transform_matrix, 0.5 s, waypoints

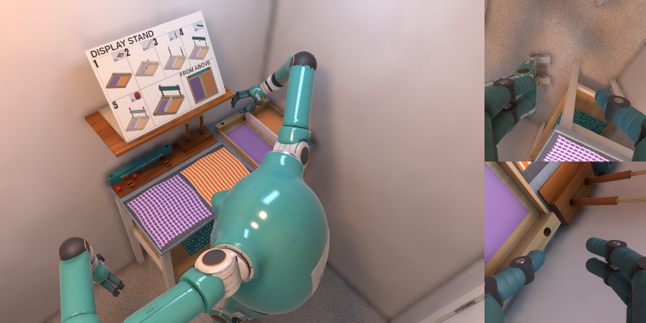R 353 -581 156, 62 41 -67, 60 32 74, 41, tips 0 -30 146, 12 29 146, -12 29 146. L 362 343 148, -14 -6 -99, 99 -1 -14, 60, tips 0 39 146, 12 -38 146, -12 -38 146. Base. Camera -100 565 1270, 21 -60 -77, -90 -42 8
right matrix: -0.515 0.597 0.615 0.353 0.856 0.318 0.408 -0.581 0.048 0.737 -0.674 0.156; gripper: 0.041; thumb: 0.000 -0.030 0.146; index: 0.012 0.029 0.146; middle: -0.012 0.029 0.146
left matrix: 0.005 0.990 -0.140 0.362 0.998 -0.013 -0.056 0.343 -0.058 -0.139 -0.989 0.148; gripper: 0.060; thumb: 0.000 0.039 0.146; index: 0.012 -0.038 0.146; middle: -0.012 -0.038 0.146
base: 0.000 0.000 0.000

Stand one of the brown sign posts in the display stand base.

right matrix: -0.327 0.675 0.662 0.388 0.792 -0.187 0.581 -0.567 0.516 0.714 -0.473 0.163; thumb: 0.000 -0.030 0.145; middle: -0.012 0.028 0.146
left matrix: 0.005 0.990 -0.140 0.362 0.998 -0.013 -0.056 0.342 -0.058 -0.139 -0.989 0.148; gripper: 0.061
